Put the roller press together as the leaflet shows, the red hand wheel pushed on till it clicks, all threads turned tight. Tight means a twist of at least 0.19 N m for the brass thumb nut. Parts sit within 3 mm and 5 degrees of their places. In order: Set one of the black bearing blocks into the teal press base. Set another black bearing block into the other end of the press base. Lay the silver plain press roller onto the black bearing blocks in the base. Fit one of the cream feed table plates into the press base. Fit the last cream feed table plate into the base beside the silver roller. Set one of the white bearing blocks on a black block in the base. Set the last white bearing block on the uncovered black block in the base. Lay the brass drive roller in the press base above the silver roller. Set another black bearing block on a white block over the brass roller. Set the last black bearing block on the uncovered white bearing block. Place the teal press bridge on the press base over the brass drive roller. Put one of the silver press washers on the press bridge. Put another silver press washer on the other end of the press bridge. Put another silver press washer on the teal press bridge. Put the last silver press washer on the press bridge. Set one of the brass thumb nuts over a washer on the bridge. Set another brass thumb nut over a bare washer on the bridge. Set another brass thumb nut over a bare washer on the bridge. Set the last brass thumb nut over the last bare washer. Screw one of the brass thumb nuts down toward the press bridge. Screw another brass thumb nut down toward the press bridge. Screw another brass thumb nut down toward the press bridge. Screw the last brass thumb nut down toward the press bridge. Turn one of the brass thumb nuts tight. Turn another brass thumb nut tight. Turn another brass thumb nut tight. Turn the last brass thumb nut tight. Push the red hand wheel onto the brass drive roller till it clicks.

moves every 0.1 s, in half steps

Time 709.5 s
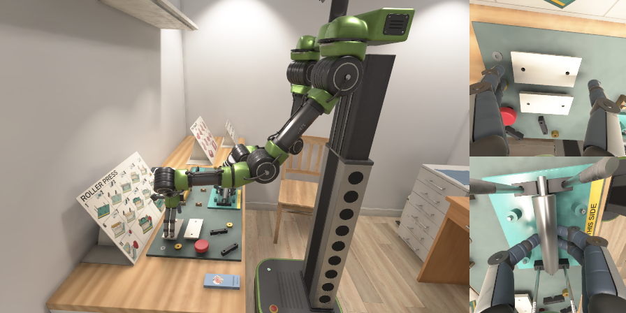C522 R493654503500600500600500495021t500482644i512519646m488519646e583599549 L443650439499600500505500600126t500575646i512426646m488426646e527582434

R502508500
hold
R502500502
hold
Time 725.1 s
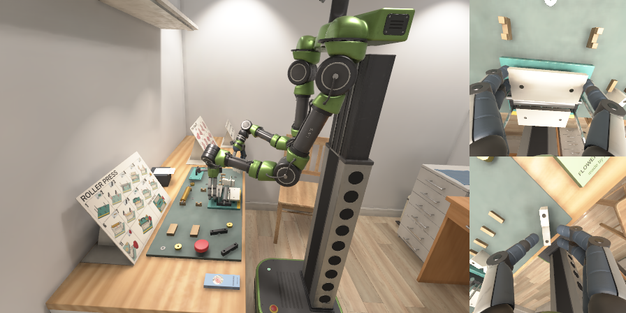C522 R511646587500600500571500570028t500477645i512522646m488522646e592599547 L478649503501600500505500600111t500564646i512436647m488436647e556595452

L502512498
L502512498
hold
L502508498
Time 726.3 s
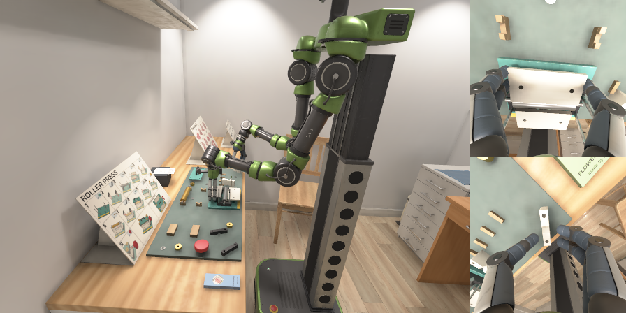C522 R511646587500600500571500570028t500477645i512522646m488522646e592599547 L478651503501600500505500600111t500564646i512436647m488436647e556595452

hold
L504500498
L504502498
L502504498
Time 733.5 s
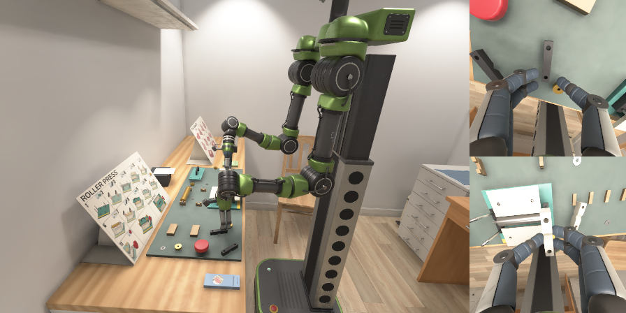C522 R495628520499600502505498600009t500487645i512513646m488513646e577599550 L493651440500600500477500597028t500523646i512478647m488478647e581599441

R502514500
R502514500
R502516502
R502514502
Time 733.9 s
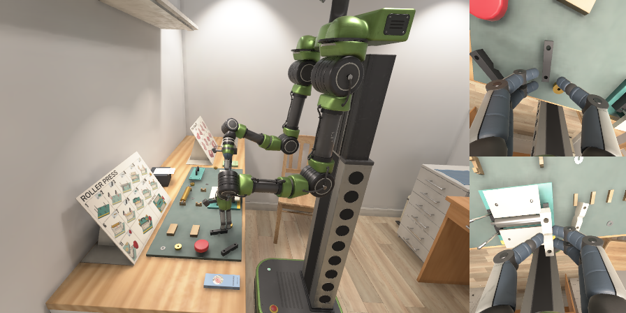C522 R495631520499600502505498600009t500487645i512513646m488513646e577599550 L493651440500600500477500597028t500523646i512478647m488478647e581599441

R502514502
R502514500
R502516500
R502516500
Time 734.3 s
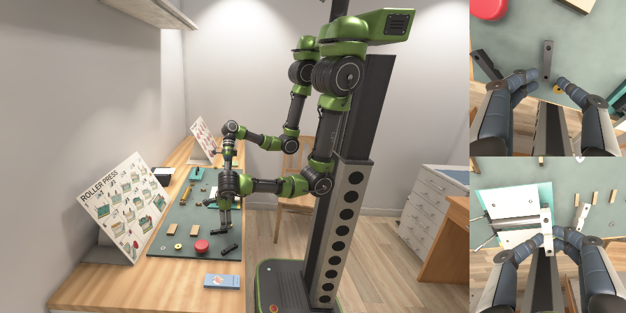C522 R495633520499600502505498600009t500487645i512513646m488513646e578599550 L493651440500600500477500597028t500523646i512478647m488478647e581599441

R502514500
R502514500
R502514500
R502514500
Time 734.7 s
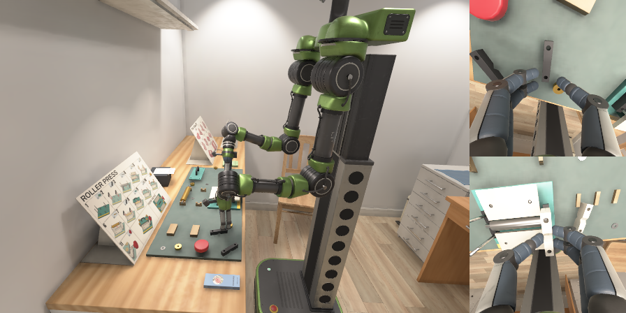C522 R495636520499600502505498600009t500487645i512513646m488513646e579599550 L493651440500600500477500597028t500523646i512478647m488478647e581599441

R502514502
R502514502
R502516502
R502516500
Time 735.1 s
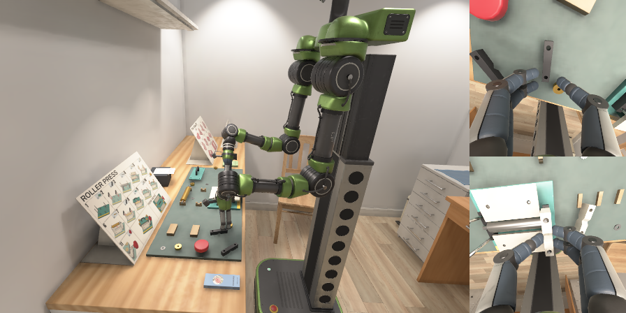C522 R495638520499600502505498600009t500487645i512513646m488513646e579599550 L493651440500600500477500597028t500523646i512478647m488478647e581599441

R502516500
R502514500t500510496i500493498
R502514500
R502514500
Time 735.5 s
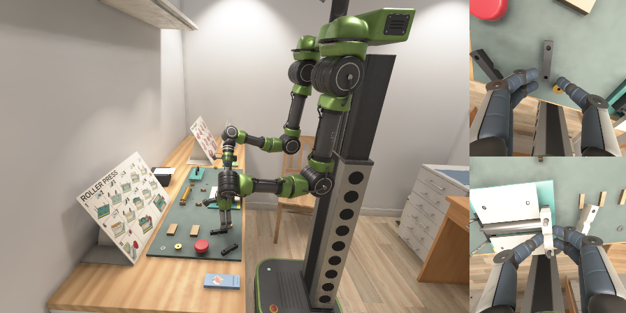C522 R495641520499600502505498600009t500487645i512514646m488513646e580599550 L493651440500600500477500597028t500523646i512478647m488478647e581599441

R502514502
R502514502
R502512502
R502512502
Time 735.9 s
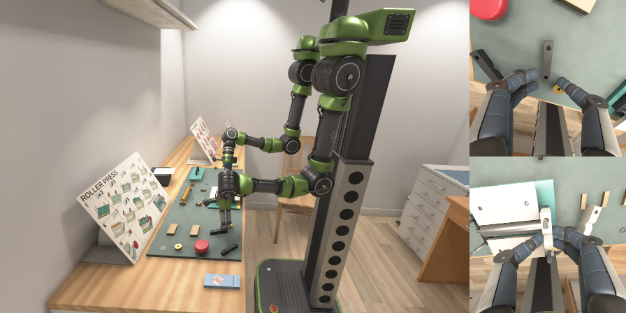C522 R495643520499600502505498600009t500487645i512513646m488513646e580599550 L493651440500600500477500597028t500523646i512478647m488478647e581599441

R502512502
R502514502
R502514502
R502516502
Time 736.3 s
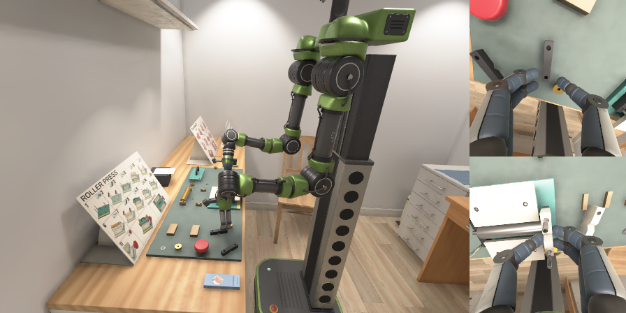C522 R495645520499600502505498600009t500487645i512513646m488513646e580599550 L493651440500600500477500597028t500523646i512478647m488478647e581599441

R502516502
R502514502
hold
hold
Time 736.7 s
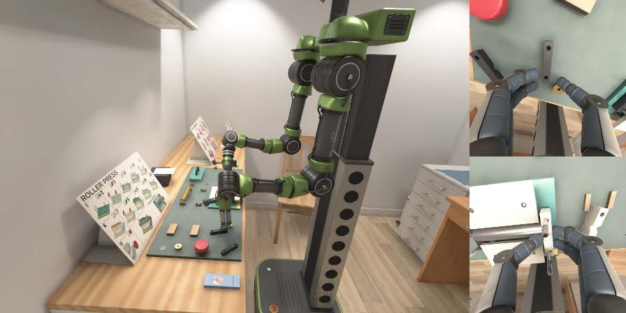C522 R495647520499600502505498600009t500487645i512513646m488513646e581599550 L493651440500600500477500597028t500523646i512478647m488478647e581599441

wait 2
R502498502t500505498i500496499m500496499
R502496502t500501500i500499500m500499500
Rt500498500i500502500m500502500
R502494502t500497500i500503500m500503500
R502478500t500497500i500504500m500504500
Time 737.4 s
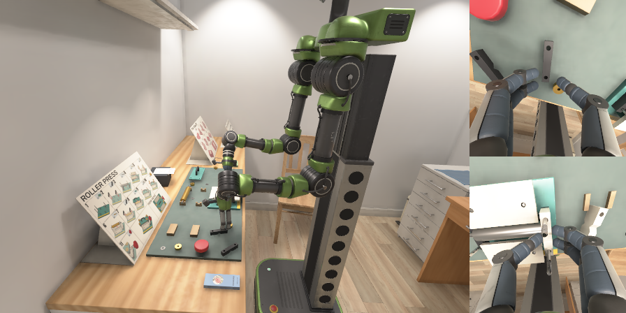C522 R495647520499600502505498600014t500484645i512515646m488515646e581599550 L493651440500600500477500597028t500523646i512478647m488478647e581599441

R502456502t500501500i500500499m500500499
R502428506500502500500t500495500i500505500m500505500
R504416516500504500500t500494500i500505500
R507440548500516500500m500505501
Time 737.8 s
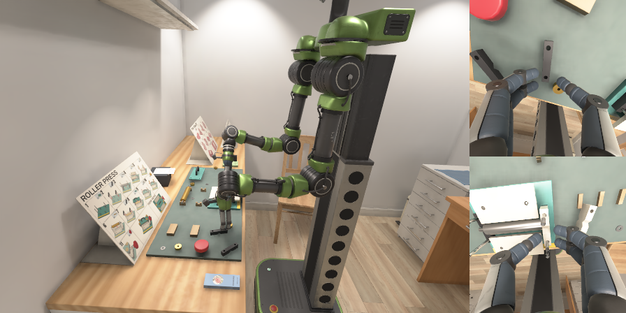C522 R495638521499600502505498600022t500480645i512519646m488519646e580599550 L493651440500600500477500597028t500523646i512478647m488478647e581599441

R510482580498526500500
R515530600498532498500
R513560602498532500500m500501500
R513564586498528500500
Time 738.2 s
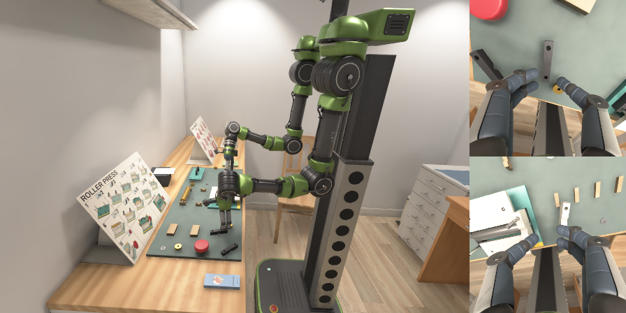C522 R496637532500600501518499598027t500477645i512521646m488521647e584599551 L493651440500600500477500597028t500523646i512478647m488478647e581599441

R510554564500520500500
R507534538500512500500
hold
hold
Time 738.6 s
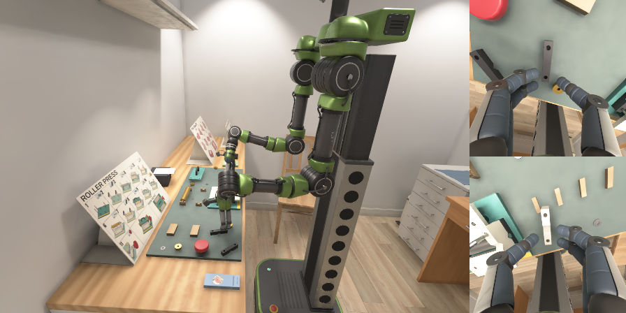C522 R497646542500600500529500596027t500477645i512522646m488522647e588599551 L493651440500600500477500597028t500523646i512478647m488478647e581599441

R502502502
hold
hold
hold
R502510498500502500500
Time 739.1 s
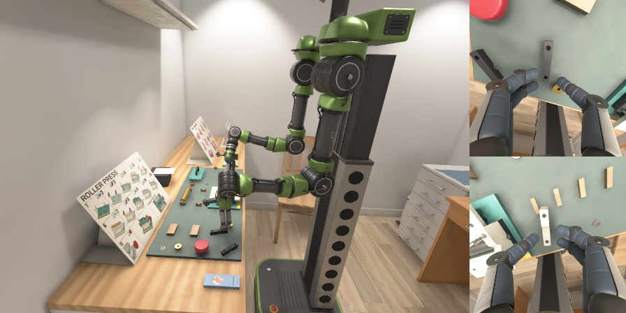C522 R497646542500600500529500596027t500477645i512522646m488522647e588599551 L493651440500600500477500597028t500523646i512478647m488478647e581599441

R504522496
R504532494
R506534496
R504532498
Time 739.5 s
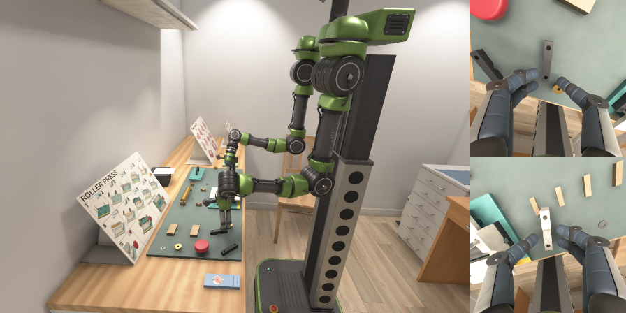C522 R498651541500600500530500596027t500477645i512522646m488522647e588599551 L493651440500600500477500597028t500523646i512478647m488478647e581599441

R504528500
R502518500
Rt500503500i500497500m500496500
R502504500t500511500i500489500m500489500
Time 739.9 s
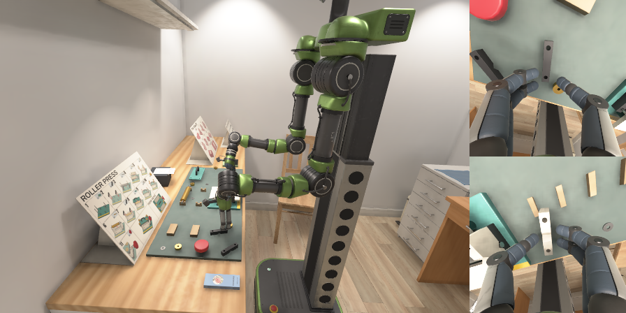C522 R498654541500600500530500596025t500479645i512520646m488520647e589599551 L493651440500600500477500597028t500523646i512478647m488478647e581599441

R502502500t500503499i500498499m500498499
R502502500t500501500i500498500m500498500
Rt500504500i500496500m500495500
Rt500503501i500497501m500496501
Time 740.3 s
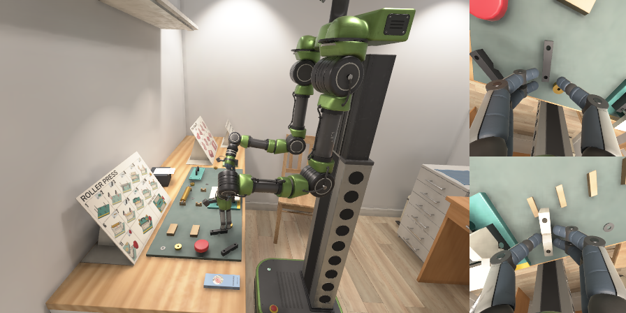C522 R498654541500600500530500596017t500483645i512516646m488516646e589599551 L493651440500600500477500597028t500523646i512478647m488478647e581599441

R502496500t500504500i500496500m500495500
R502474498t500501500i500499500m500499500
R502450492t500506497i500496498m500495497
R501420478500498502500t500511495i500493497m500492496
